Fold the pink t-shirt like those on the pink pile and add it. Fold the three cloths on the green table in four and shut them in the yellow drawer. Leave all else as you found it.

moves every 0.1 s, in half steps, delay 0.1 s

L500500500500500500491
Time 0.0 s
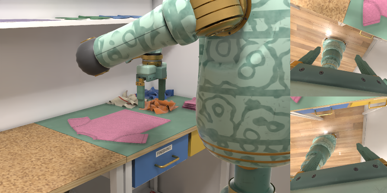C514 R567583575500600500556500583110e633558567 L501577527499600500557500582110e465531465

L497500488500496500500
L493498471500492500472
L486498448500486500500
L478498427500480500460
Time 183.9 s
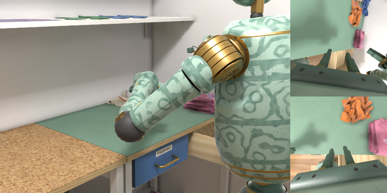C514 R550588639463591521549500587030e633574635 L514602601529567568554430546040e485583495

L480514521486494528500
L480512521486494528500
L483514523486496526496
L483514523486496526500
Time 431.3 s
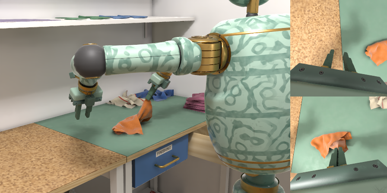C514 R501595624455586523545500589002e591542642 L437601570477590536583499556030e461535480

R490446492503508503500
R490446492503508503500
R490446492503506503500
R490446494501506504500
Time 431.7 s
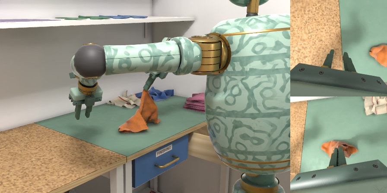C514 R498584622454585527550499587002e588535640 L437602570477590536583499556030e461535480

R490446494500506502500
R488446493502506501500
R487446491503506503500
R490446492503508503500
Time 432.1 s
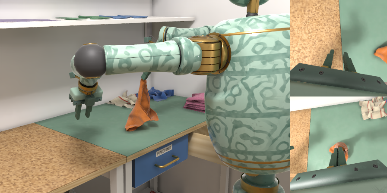C514 R495572621454583530554499584002e585527638 L437602570477590536583499556030e461535480

R490446492501508504500
R490446492501506504500
R490446492503506503500
R488446493503506503500
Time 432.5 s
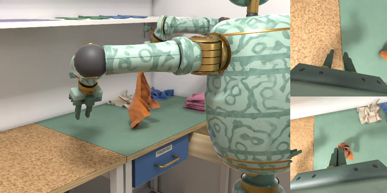C514 R493560619453582534558500581002e582520635 L437602570477590536583499555030e461535480

R488446493502506501500
R489446490500506502500
R490446492501506504500
R488448493503506503500
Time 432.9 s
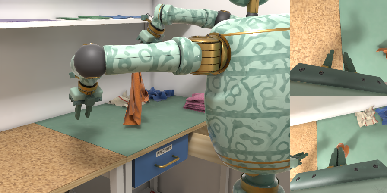C514 R490549618454581536562500579002e580513630 L437602570477590536583499556030e461535480

R488448493503506503500
R489448490503506503500
R492456494503506503500
R495470495500504502500
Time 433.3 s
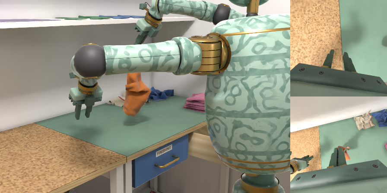C514 R488538616454579540565500576002e577507625 L437602570477590536583499556030e461535480

R498484499
hold
hold
hold
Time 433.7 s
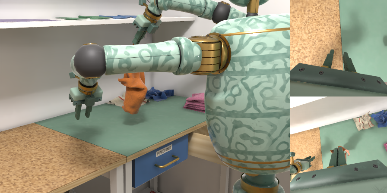C514 R487536616454579540566500575002e577506624 L437602570477590536583499555030e461535480

hold
R500498500
hold
hold
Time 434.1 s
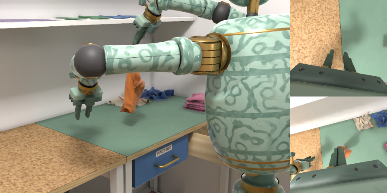C514 R487536616454579540566500575002e577506624 L437602570477590536583499555030e461535480

hold
hold
hold
hold
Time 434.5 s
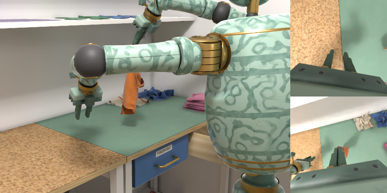C514 R487536616454579540566500575002e577506624 L437602570477590536583499555030e461535480

hold
hold
hold
hold
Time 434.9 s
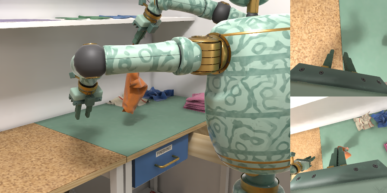C514 R487536616454579540566500575002e577506624 L437602570477590536583499555030e461535480

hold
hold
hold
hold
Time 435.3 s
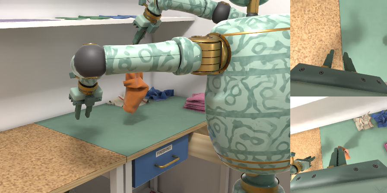C514 R487536616454579540566500575002e577506624 L437602570477590536583499555030e461535480

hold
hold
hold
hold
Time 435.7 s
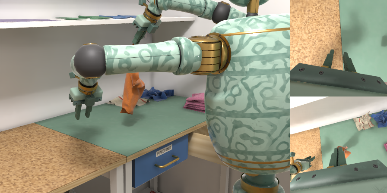C514 R487536616454579540566500575002e577506624 L437602570477590536583499555030e461535480

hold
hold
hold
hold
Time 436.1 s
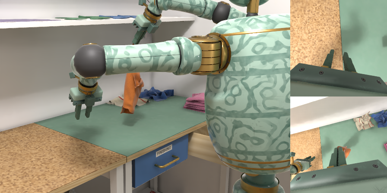C514 R487536616454579540566500575002e577506624 L437602570477590536583499555030e461535480

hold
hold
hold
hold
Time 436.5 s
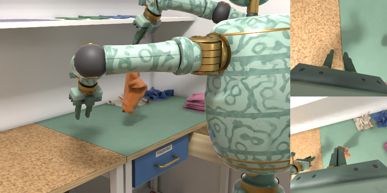C514 R487536616454579540566500575002e577506624 L437602570477590536583499555030e461535480

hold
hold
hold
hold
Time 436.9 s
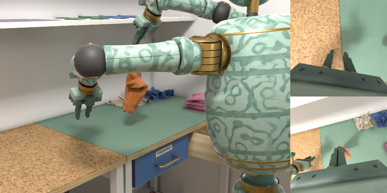C514 R487536616454579540566500575002e577506624 L437602570477590536583499555030e461535480

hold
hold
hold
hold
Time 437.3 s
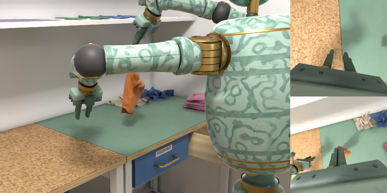C514 R487536616454579540566500575002e577506624 L437602570477590536583499555030e461535480

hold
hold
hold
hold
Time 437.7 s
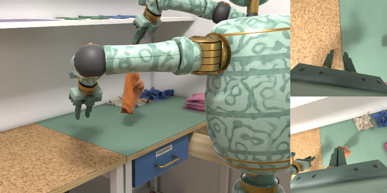C514 R487536616454579540566500575002e577506624 L437602570477590536583499555030e461535480

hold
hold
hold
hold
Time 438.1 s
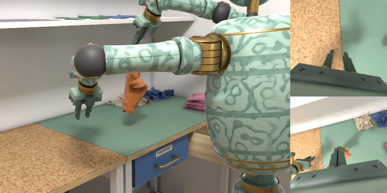C514 R487536616454579540566500575002e577506624 L437602570477590536583499555030e461535480

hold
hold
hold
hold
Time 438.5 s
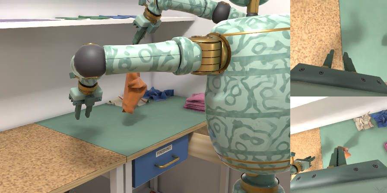C514 R487536616454579540566500575002e577506624 L437602570477590536583499555030e461535480

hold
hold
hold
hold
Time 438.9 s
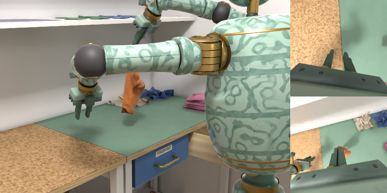C514 R487536616454579540566500575002e577506624 L437602570477590536583499555030e461535480

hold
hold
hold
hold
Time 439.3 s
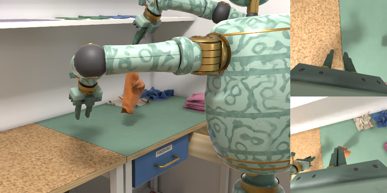C514 R487536616454579540566500575002e577506624 L437602570477590536583499555030e461535480

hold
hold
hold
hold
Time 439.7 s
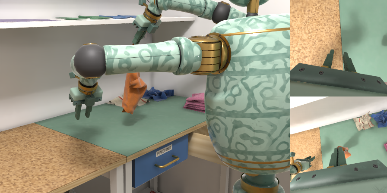C514 R487536616454579540566500575002e577506624 L437602570477590536583499555030e461535480

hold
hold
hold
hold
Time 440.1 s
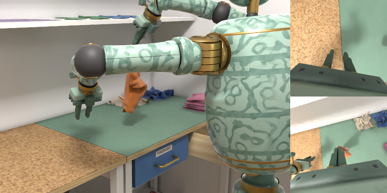C514 R487536616454579540566500575002e577506624 L437602570477590536583499555030e461535480

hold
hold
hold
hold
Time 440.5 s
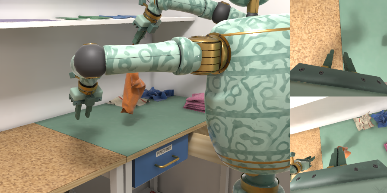C514 R487536616454579540566500575002e577506624 L437602570477590536583499555030e461535480

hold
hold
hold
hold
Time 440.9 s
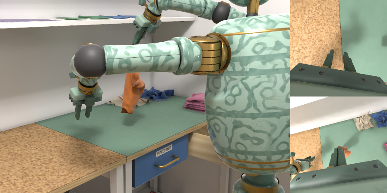C514 R487536616454579540566500575002e577506624 L437602570477590536583499555030e461535480

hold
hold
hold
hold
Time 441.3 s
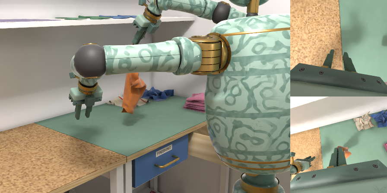C514 R487536616454579540566500575002e577506624 L437602570477590536583499555030e461535480

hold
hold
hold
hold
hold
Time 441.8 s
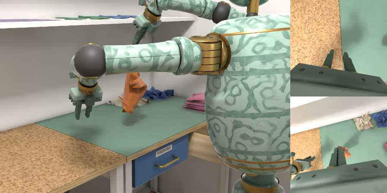C514 R487536616454579540566500575002e577506624 L437602570477590536583499555030e461535480

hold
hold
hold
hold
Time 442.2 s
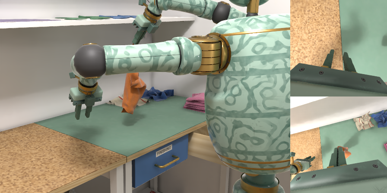C514 R487536616454579540566500575002e577506624 L437602570477590536583499555030e461535480

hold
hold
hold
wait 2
R488548484
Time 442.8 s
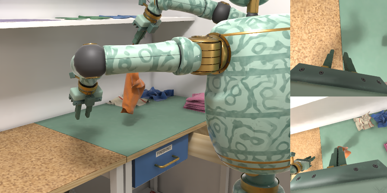C514 R487536616454579540566500575002e577506624 L437602570477590536583499555030e461535480

R482570477
R514460515
R545354549
R511466504
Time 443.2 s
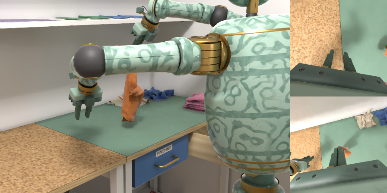C514 R488534618454579541566500575002e580503625 L436602570477591536583499555030e460535480

R459614448
R480532486
R538384546
R529464520
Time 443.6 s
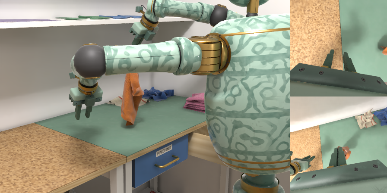C514 R485539615454579541566499575002e576507623 L436602569477591536583499556030e461536480

R476622460
R465588465
R498474500
R522438515
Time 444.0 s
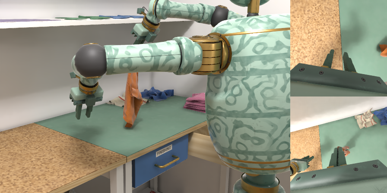C514 R484542614454579541566499575002e576507624 L436602569477591536583499556030e460536480

R518470508
hold
R494502499
hold
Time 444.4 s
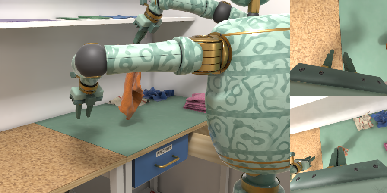C514 R487536616454579540566500575002e577506624 L437602570477590536583499555030e461535480

hold
hold
hold
hold
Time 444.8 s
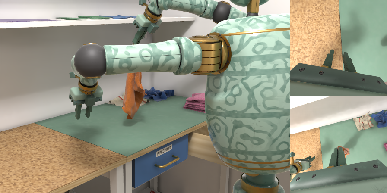C514 R487536616454579540566500575002e577505624 L437601570477590536583499555030e461535480

R500500500
hold
hold
hold
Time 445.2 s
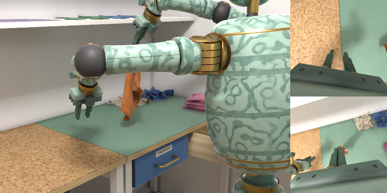C514 R487536616454579540566500575002e577506624 L437602570477590536583499555030e461535480

hold
hold
hold
hold
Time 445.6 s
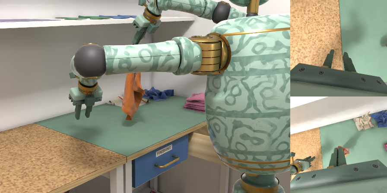C514 R487536616454579540566500575002e577506624 L437602570477590536583499555030e461535480

hold
hold
hold
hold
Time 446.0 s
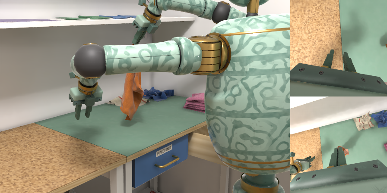C514 R487536616454579540566500575002e577506624 L437602570477590536583499555030e461535480

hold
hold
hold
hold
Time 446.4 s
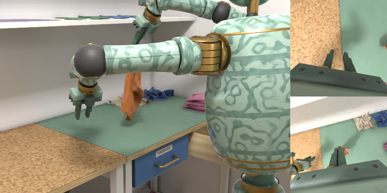C514 R487536616454579540566500575002e577506624 L437602570477590536583499555030e461535480

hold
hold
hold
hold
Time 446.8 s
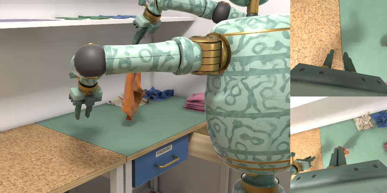C514 R487536616454579540566500575002e577506624 L437602570477590536583499555030e461535480

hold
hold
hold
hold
